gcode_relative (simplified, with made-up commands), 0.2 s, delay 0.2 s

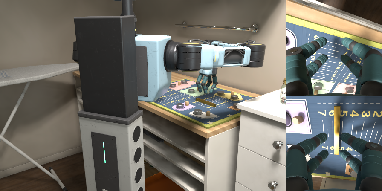R 468 -200 83, -10 6 -99, 87 -47 -12, 22, tips 18 -19 131, 19 19 131, -19 19 131, -19 -19 131. L 384 43 85, 7 1 -100, 20 98 2, 25, tips 19 20 131, 19 -21 131, -19 -21 131, -19 21 131. Base. Camera -890 -541 506, 85 44 -31, 45 -89 -4

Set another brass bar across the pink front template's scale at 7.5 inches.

T1 G91 G1 X-0.2 Y-0.7 Z-0.1
T2 G91 G1 X-0.2 Y-0.7 Z0.1
M100 (base) 3.4 12.4 -0.5
